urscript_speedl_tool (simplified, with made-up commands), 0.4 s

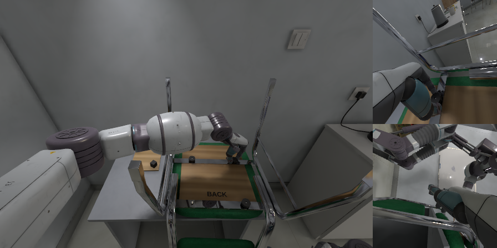R 320 704 214, -69 37 62, -72 -33 -61, 0, tips 83 118 98, 33 101 130, 7 105 137. L 227 563 510, 1 100 0, -84 0 -54, 13, tips 21 -34 153, 24 -80 154, 9 -56 87. Base. Head 0 35. Camera 1400, 0 58 81, 100 0 0

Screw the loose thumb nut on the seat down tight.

right: speedl(in_tool([0.000, 0.000, 0.000, 0.00, 0.00, 0.00]), a=5)
right: rq_move(255)
right: set_thumb([0.000, 0.000, 0.000])
right: set_index([0.000, 0.000, 0.000])
right: set_middle([0.000, 0.000, 0.000])
left: speedl(in_tool([0.000, 0.000, 0.000, 0.00, 0.00, 0.00]), a=5)
left: rq_move(255)
left: set_thumb([-0.015, -0.014, -0.002])
left: set_index([0.008, 0.013, -0.004])
left: set_middle([0.000, 0.000, 0.000])
set_base([0.000, 0.000, 0.000])
set_head([0.00, 0.00])
